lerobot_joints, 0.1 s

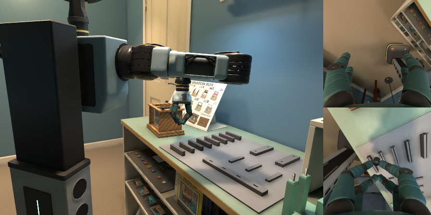R joints 77 79 -83 129 90 -94 113, 329 -289 948, -17 -3 -99, 46 -89 -5, 10, tips 19 -15 130, 19 11 130, -19 7 131, -19 -4 131. L joints -3 103 22 106 108 -104 111, 385 421 1133, 0 0 -100, 0 -100 0, 112, tips 19 66 131, 19 -66 131, -19 -66 131, -19 66 131. Torso joints 712. Base. Camera -537 -507 1203, 92 33 -21, 34 -94 2
{"right_j1.pos": 76.7, "right_j2.pos": 78.8, "right_j3.pos": -83.1, "right_j4.pos": 129.4, "right_j5.pos": 90.3, "right_j6.pos": -94.1, "right_j7.pos": 112.9, "right_grip.pos": 9, "right_thumb_x.pos": 18.6, "right_thumb_y.pos": -15.2, "right_thumb_z.pos": 130.3, "right_index_x.pos": 18.6, "right_index_y.pos": 11.4, "right_index_z.pos": 130.2, "right_middle_x.pos": -18.6, "right_middle_y.pos": 6.9, "right_middle_z.pos": 130.6, "right_ring_x.pos": -18.6, "right_ring_y.pos": -4.3, "right_ring_z.pos": 130.8, "left_j1.pos": -2.9, "left_j2.pos": 103.2, "left_j3.pos": 21.8, "left_j4.pos": 105.8, "left_j5.pos": 108.3, "left_j6.pos": -103.9, "left_j7.pos": 110.9, "left_grip.pos": 100, "left_thumb_x.pos": 18.6, "left_thumb_y.pos": 66.1, "left_thumb_z.pos": 131.1, "left_index_x.pos": 18.6, "left_index_y.pos": -66.1, "left_index_z.pos": 131.0, "left_middle_x.pos": -18.6, "left_middle_y.pos": -66.1, "left_middle_z.pos": 131.0, "left_ring_x.pos": -18.6, "left_ring_y.pos": 66.1, "left_ring_z.pos": 131.0, "t1.pos": 712.3, "forward.pos": 0.0, "left.pos": 0.0, "turn_left.pos": 0.0}

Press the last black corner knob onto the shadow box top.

{"right_j1.pos": 81.7, "right_j2.pos": 67.2, "right_j3.pos": -82.5, "right_j4.pos": 124.1, "right_j5.pos": 89.9, "right_j6.pos": -98.9, "right_j7.pos": 104.7, "right_grip.pos": 0, "right_thumb_x.pos": 18.6, "right_thumb_y.pos": -8.2, "right_thumb_z.pos": 127.8, "right_index_x.pos": 18.6, "right_index_y.pos": 0.1, "right_index_z.pos": 126.0, "right_middle_x.pos": -18.6, "right_middle_y.pos": -4.6, "right_middle_z.pos": 125.2, "right_ring_x.pos": -18.6, "right_ring_y.pos": 8.2, "right_ring_z.pos": 124.4, "left_j1.pos": -2.8, "left_j2.pos": 103.1, "left_j3.pos": 21.8, "left_j4.pos": 105.8, "left_j5.pos": 108.3, "left_j6.pos": -104.0, "left_j7.pos": 110.9, "left_grip.pos": 100, "left_thumb_x.pos": 18.6, "left_thumb_y.pos": 66.1, "left_thumb_z.pos": 131.1, "left_index_x.pos": 18.6, "left_index_y.pos": -66.1, "left_index_z.pos": 131.0, "left_middle_x.pos": -18.6, "left_middle_y.pos": -66.1, "left_middle_z.pos": 131.0, "left_ring_x.pos": -18.6, "left_ring_y.pos": 66.1, "left_ring_z.pos": 131.0, "t1.pos": 712.2, "forward.pos": 0.0, "left.pos": 0.0, "turn_left.pos": 0.0}
